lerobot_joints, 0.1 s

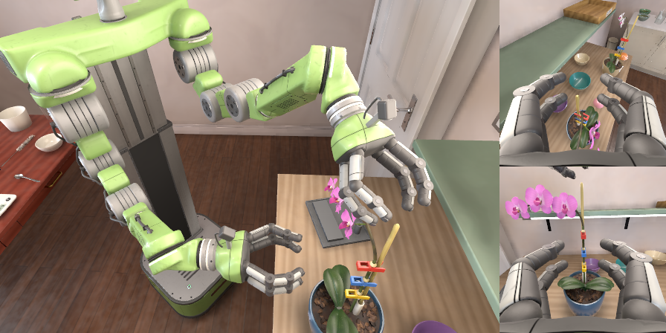R joints 9 -6 64 61 82 -60 53, 710 -119 316, 81 59 1, 59 -81 0, 53, tips 18 -35 147, 18 34 147, -18 33 147, -18 -33 147. L joints -14 60 45 26 36 -83 104, 819 -35 478, 79 -40 -47, -45 -89 1, 50, tips 18 33 147, 18 -33 147, -18 -33 146, -18 33 147. Torso joints 684. Base. Camera 851 -373 826, -51 53 -68, 75 66 -5
{"right_j1.pos": 9.2, "right_j2.pos": -6.1, "right_j3.pos": 63.5, "right_j4.pos": 61.0, "right_j5.pos": 81.6, "right_j6.pos": -60.2, "right_j7.pos": 52.8, "right_grip.pos": 42, "right_thumb_x.pos": 18.4, "right_thumb_y.pos": -34.7, "right_thumb_z.pos": 146.6, "right_index_x.pos": 18.4, "right_index_y.pos": 34.1, "right_index_z.pos": 147.3, "right_middle_x.pos": -18.4, "right_middle_y.pos": 33.2, "right_middle_z.pos": 146.6, "right_ring_x.pos": -18.4, "right_ring_y.pos": -33.2, "right_ring_z.pos": 146.7, "left_j1.pos": -13.7, "left_j2.pos": 60.3, "left_j3.pos": 45.0, "left_j4.pos": 25.8, "left_j5.pos": 36.2, "left_j6.pos": -82.9, "left_j7.pos": 103.5, "left_grip.pos": 40, "left_thumb_x.pos": 18.4, "left_thumb_y.pos": 33.4, "left_thumb_z.pos": 146.6, "left_index_x.pos": 18.4, "left_index_y.pos": -33.0, "left_index_z.pos": 146.8, "left_middle_x.pos": -18.4, "left_middle_y.pos": -33.0, "left_middle_z.pos": 146.2, "left_ring_x.pos": -18.4, "left_ring_y.pos": 32.7, "left_ring_z.pos": 146.5, "t1.pos": 684.3, "forward.pos": 0.0, "left.pos": 0.0, "turn_left.pos": 0.0}

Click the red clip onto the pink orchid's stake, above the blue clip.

{"right_j1.pos": 10.2, "right_j2.pos": -7.8, "right_j3.pos": 64.1, "right_j4.pos": 62.3, "right_j5.pos": 82.7, "right_j6.pos": -61.4, "right_j7.pos": 53.0, "right_grip.pos": 41, "right_thumb_x.pos": 18.4, "right_thumb_y.pos": -34.5, "right_thumb_z.pos": 146.2, "right_index_x.pos": 18.4, "right_index_y.pos": 34.0, "right_index_z.pos": 146.5, "right_middle_x.pos": -18.4, "right_middle_y.pos": 33.9, "right_middle_z.pos": 146.7, "right_ring_x.pos": -18.4, "right_ring_y.pos": -34.0, "right_ring_z.pos": 146.8, "left_j1.pos": -13.1, "left_j2.pos": 58.6, "left_j3.pos": 50.4, "left_j4.pos": 26.2, "left_j5.pos": 38.6, "left_j6.pos": -88.4, "left_j7.pos": 106.2, "left_grip.pos": 40, "left_thumb_x.pos": 18.4, "left_thumb_y.pos": 33.3, "left_thumb_z.pos": 145.9, "left_index_x.pos": 18.4, "left_index_y.pos": -32.7, "left_index_z.pos": 146.1, "left_middle_x.pos": -18.4, "left_middle_y.pos": -33.6, "left_middle_z.pos": 145.9, "left_ring_x.pos": -18.4, "left_ring_y.pos": 32.8, "left_ring_z.pos": 146.4, "t1.pos": 684.2, "forward.pos": 0.0, "left.pos": 0.0, "turn_left.pos": 0.0}
